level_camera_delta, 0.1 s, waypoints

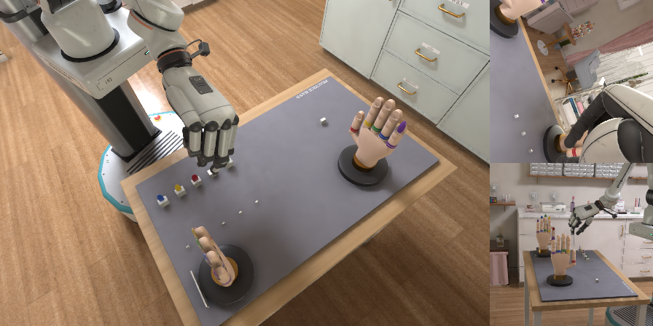R -117 479 299, -20 87 -46, 80 -13 -59, 4, tips 22 48 177, 22 84 178, 9 62 106, -14 57 94, -31 55 85. Base. Camera 1373, -7 85 52, 100 8 0

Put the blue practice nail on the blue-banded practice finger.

R429535495490524507500t500500500i500501500m500500500r500500500l500500500 B499500500
